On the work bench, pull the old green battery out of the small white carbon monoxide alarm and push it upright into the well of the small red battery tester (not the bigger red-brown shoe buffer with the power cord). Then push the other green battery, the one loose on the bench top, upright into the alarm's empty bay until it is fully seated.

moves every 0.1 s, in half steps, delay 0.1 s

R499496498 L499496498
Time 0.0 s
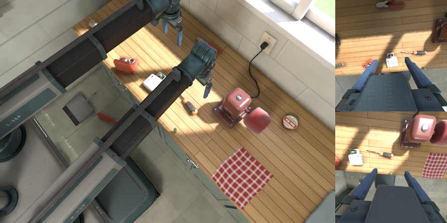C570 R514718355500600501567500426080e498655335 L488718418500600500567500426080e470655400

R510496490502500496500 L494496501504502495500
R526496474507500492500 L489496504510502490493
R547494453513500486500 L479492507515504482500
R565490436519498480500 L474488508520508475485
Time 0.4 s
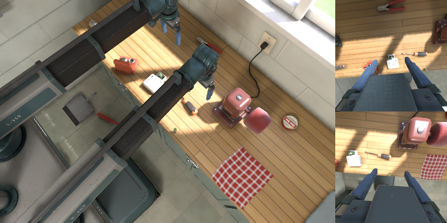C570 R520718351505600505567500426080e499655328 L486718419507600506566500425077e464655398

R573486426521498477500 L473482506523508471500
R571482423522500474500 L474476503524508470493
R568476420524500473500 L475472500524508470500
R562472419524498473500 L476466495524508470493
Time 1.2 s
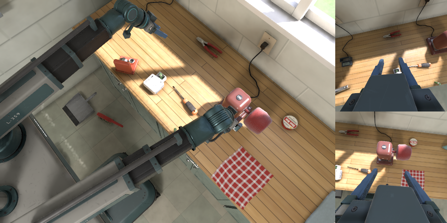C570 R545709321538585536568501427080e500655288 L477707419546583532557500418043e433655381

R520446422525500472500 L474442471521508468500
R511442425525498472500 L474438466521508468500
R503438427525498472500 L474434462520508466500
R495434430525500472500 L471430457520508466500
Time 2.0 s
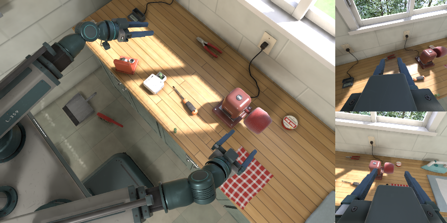C570 R547687293562551560569500428080e484655249 L467684404578545543548500412036e403655358

R499494498
hold
hold
hold
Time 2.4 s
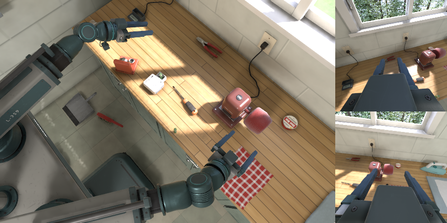C570 R547687292562550560569500428080e483655248 L467683404579545542547500412036e402655358

L496498498
R496498498 L495496496
hold
hold
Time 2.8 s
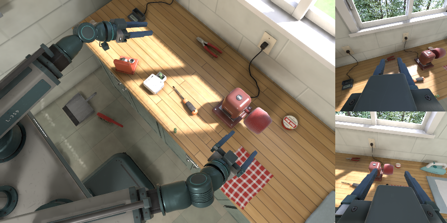C570 R547687292562550560569500428080e483655248 L467683404579545542547500412036e402655357

hold
L499498498
R497500499 L499502498
R497508499e500512500 L499508498e500512500
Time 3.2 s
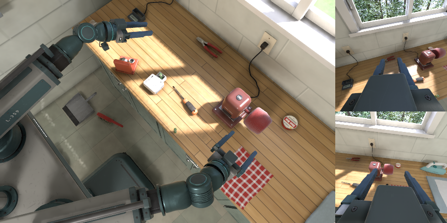C570 R547687292562550560569500428080e483655248 L467683404579545542547500412036e402655357

R497516499e500522500 L497516499e500522500
R499526498e500530500 L497526499e500530500
R499532498e500534500 L497532499e500534500
R498538501e500540500 L499538498e500540500
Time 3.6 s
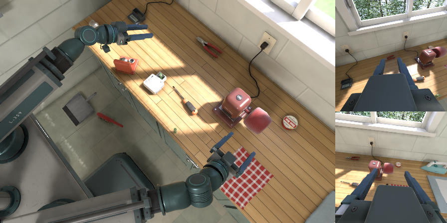C570 R547691292562550560569500428080e483659248 L467688404579545542547500412036e402659357

R498544501e501542502 L499544498e501542502
R497552499e503546501 L500552500e504546502
R499556498e503546501 L498554501e504546502
R499552498e503546501 L497552499e501546502
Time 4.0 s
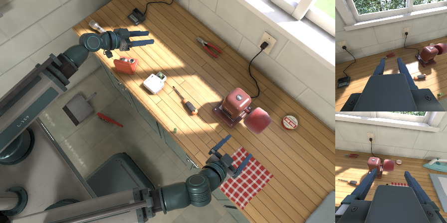C570 R547701292562551560569500428080e483668249 L467698404578546542547500412036e402668358

R497550499e500546500 L497550499e500546500
R497550499e500546500 L497550499e500546500
R497548499e500546500 L497548499e500546500
R499548498e500546500 L499548498e500546500
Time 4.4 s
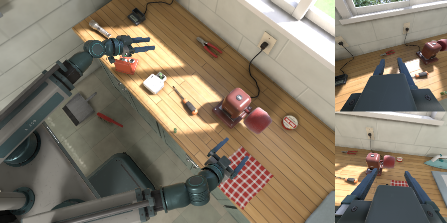C570 R547713292562551559569500428080e484680249 L467709404578546542547500412036e403680358

R499550498e502546499 L499550498e502546499
R499550498e503546501 L499550498e500546500
R497548499e500546500 L497546499e500546500
R497546499e500546500 L497546499e500546500
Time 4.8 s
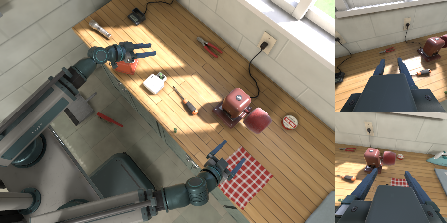C570 R547722292562552559569500428080e484688249 L467718404578546542547500412036e403688358

R497548499e500546500 L497548499e500546500
R499550498e501546502 L499550498e501546502
R499550498e503546501 L499550498e501546502
R497550499e501546502 L497550499e500546500
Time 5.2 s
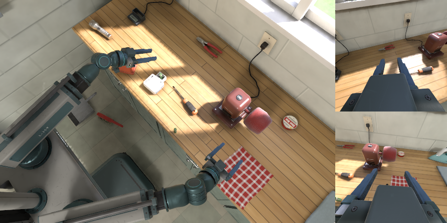C570 R547733292562551559569500428080e484700249 L467729404578546542547500412036e403700358

R497550499e501546502 L497550499e500546500
R497550499e501546502 L497550499e500546500
R500550500e503546501 L499548498e500546500
R500548500e502546499 L499548498e500546500
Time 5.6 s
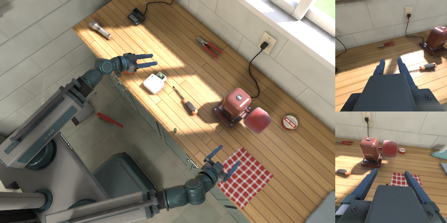C570 R547743292562552559569500428080e484710249 L467740404578546542547500412036e403710358

R499548498e500546500 L500548500e500546500
R497550499e500546500 L498550501e501546502
R497548499e500546500 L497548499e500546500
R497548499e500546500 L497546499e499546498
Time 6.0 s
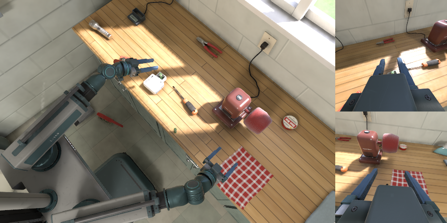C570 R547753292562552559569500428080e484720249 L467749404578546542547500412036e403720358

R499550498e502546499 L499548498e500546500
R499548498e502546499 L499548498e500546500
R499548498e502546499 L499550498e500546500
R497548499e500546500 L497548499e500546500
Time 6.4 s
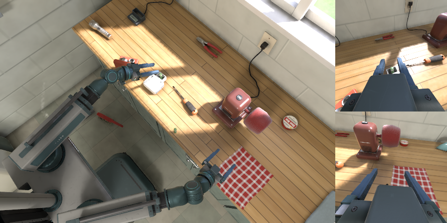C570 R547763292562551560569500428080e483730249 L467759404578546542547500412036e403730358

R498548501e500546500 L497548499e500546500
R500544500e500546500 L498544501e500546500
R499538498e498546497 L500538500e497546499
R499530498e498538497 L499528498e499538498
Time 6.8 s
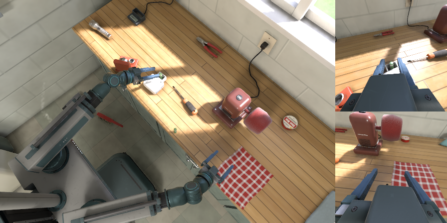C570 R547771292562551560569500428080e483738249 L467768404578546542547500412036e402738358

R497520499e499524498 L499518498e499524498
R497510499e500514500 L497510499e500514500
hold
hold
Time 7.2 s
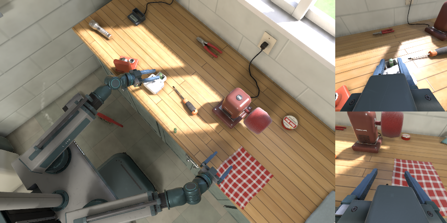C570 R547775292562550560569500428080e483744248 L467772404579545542547500412036e402744357

hold
L510512506497500506500
R500498500 L520526512493500513495
L527532515493500516500
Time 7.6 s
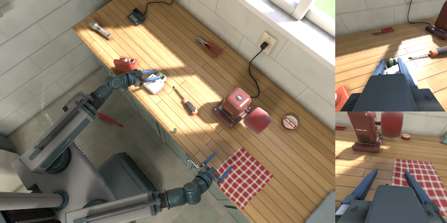C570 R547775292562550560569500428080e483744248 L469775405577549541547500412036e405744360

L522530515493500516492
L515522510494500510500
L509514504497500506500
hold
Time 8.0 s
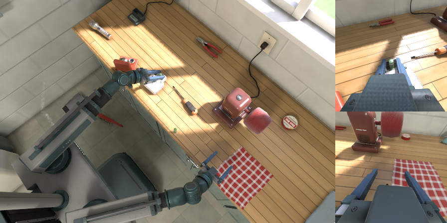C570 R547775292562550560569500428080e483744248 L473780407572557539547500412028e411744364

L500500500
L498498501500500500500
L498498501500500500472
hold
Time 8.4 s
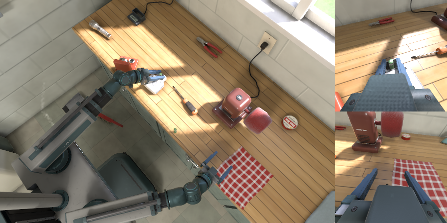C570 R547775292562550560569500428080e483744248 L473780408572558539547500412028e412744364

hold
L499498498
hold
hold
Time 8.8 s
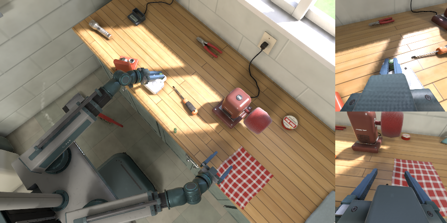C570 R547775292562550560569500428080e483744248 L473780407572558539547500412012e412744364

hold
hold
hold
R499496498
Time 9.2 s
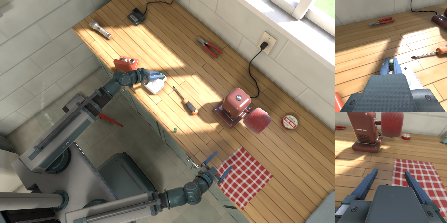C570 R547775292562550560569500428080e483744248 L473780407572558539547500412012e412744364

R499486498e499490498 L497488499e498490501
R497470499e500474500 L497470499e498474501
R497456499e500460500 L497454499e498460501
R497452499e500454500 L499452498e500454500
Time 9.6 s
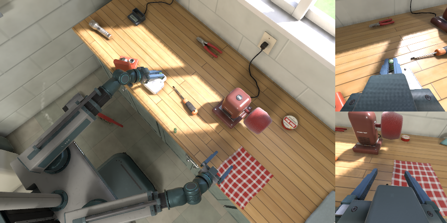C570 R547770292562550560569500428080e483739248 L473775407572558539547500412012e412739364

R499458498e502462499 L500458500e501462502
R499474498e500478500 L500474500e501478502
hold
hold
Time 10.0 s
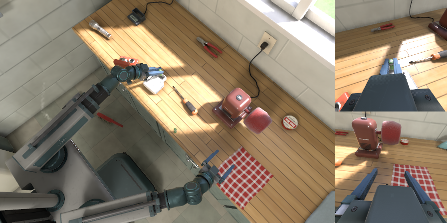C570 R547765292562550560569500428080e483733248 L473770408572558539547500412012e412733364

L477492499502508495500
L452484504502516492500
L427480518503526489500
L416480531503532489500
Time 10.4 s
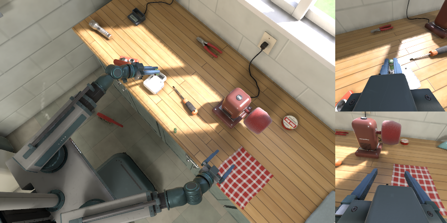C570 R547765292562550560569500428080e483734248 L467768408577555534541500409012e406734366

R498498501 L412482543502536492500
L416488550502538495500
L421496556502538499500
R499498498 L429502556501538502500
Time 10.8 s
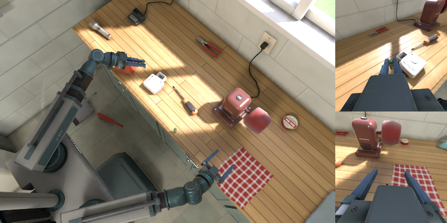C570 R547765292562550560569500428080e483734248 L447765419586550511512500401012e385734389

L435506553500538504500
L443510546501538506500
L453514535500538509500
L464514525500536509500
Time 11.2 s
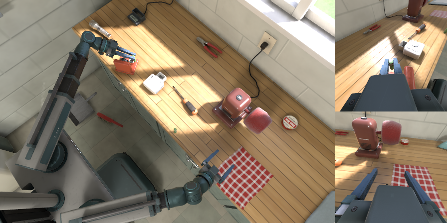C570 R547765292562550560569500428080e483734248 L435768429583554487485500401012e378734412

L476512511501530506500
L486508499501520506500
L494504494500510504500
L498500497501504502500
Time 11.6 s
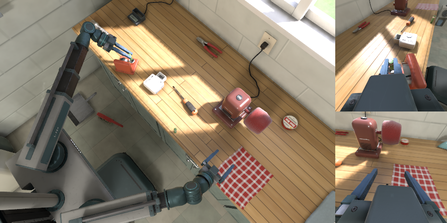C570 R547765292562550560569500428080e483734248 L431770430578557475470500405012e378734421

hold
hold
hold
hold
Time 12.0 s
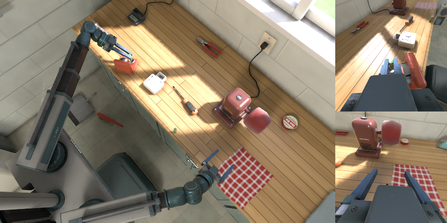C570 R547765292562550560569500428080e483734248 L431770430578558475469500405012e378734421

L502498499
hold
hold
hold
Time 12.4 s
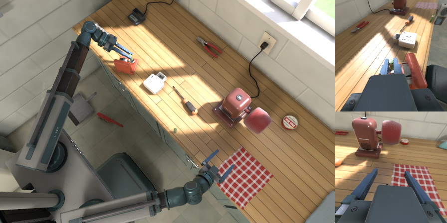C570 R547765292562550560569500428080e483734248 L432770430578558475469500405012e379734421

R499502498 L499502498
R499514498e500518500 L499514498e498518501
R499528498e500530500 L499526498e498530501
R499530498e500534500 L499530498e498534501
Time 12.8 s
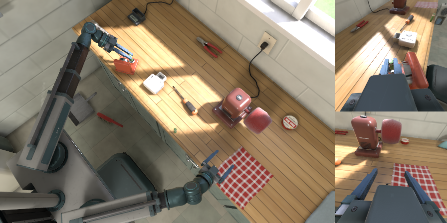C570 R547768292562550560569500428080e483737248 L432773430578558475469500405012e379737421

R499520498e500524500 L499520498e501524502
R499506498
hold
hold
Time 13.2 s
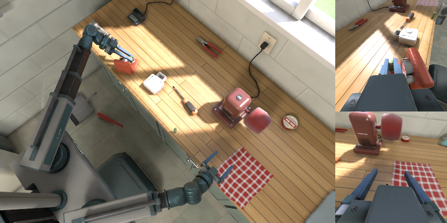C570 R547771292562550560569500428080e483740248 L432776430578557475469500405012e379740421

L499498498500500500510
hold
hold
hold
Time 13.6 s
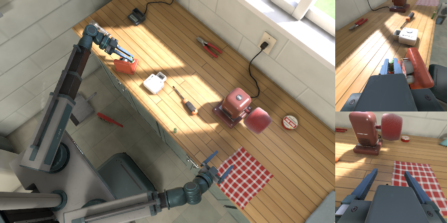C570 R547771292562550560569500428080e483740248 L432776430578558475469500405019e379740421

hold
hold
L500490500498500497500
L503474498496500489500
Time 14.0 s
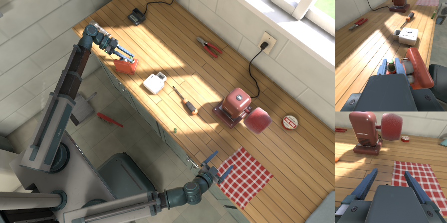C570 R547771292562550560569500428080e483740248 L432776430578557474469500405022e378740421

L508456493493498479500
L514438488492494470500
L520438479492486470500
L529450465493476476500
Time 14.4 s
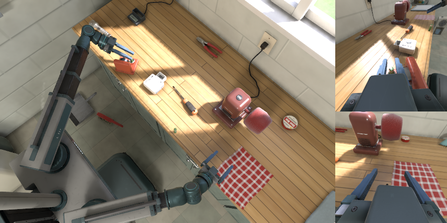C570 R547771292562550560569500428080e483740248 L435766428588541476474500403022e376740418

L536464445496470484500
L544476427499466489500
L547488416500470496500
L550498410500480500500
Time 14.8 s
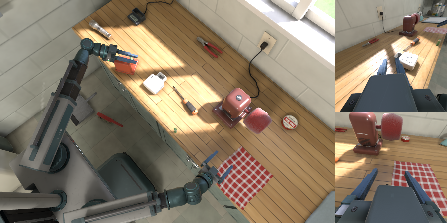C570 R547771292562550560569500428080e483740248 L443761417594533493493500400022e377740400

L549510408500488504500
L548518406500496509500
L547524404501504513500
L547528404502510515500
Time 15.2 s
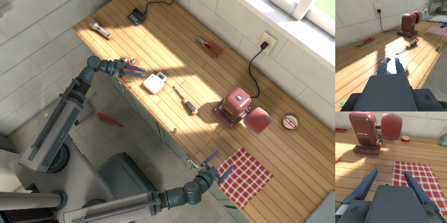C570 R547771292562550560569500428080e483740248 L455764395592539499499500400022e387740373

L546530403502514515500
L544530404502516515500
L544528404502518515500
L546528403502520515500
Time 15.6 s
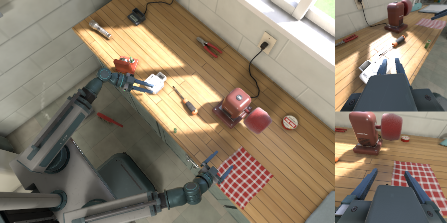C570 R547771292562550560569500428080e483740248 L465771375586549490489500401022e397740360

L545524401501520513514
L545520401501518511500
L547514400502516508500
L550508401501516506500
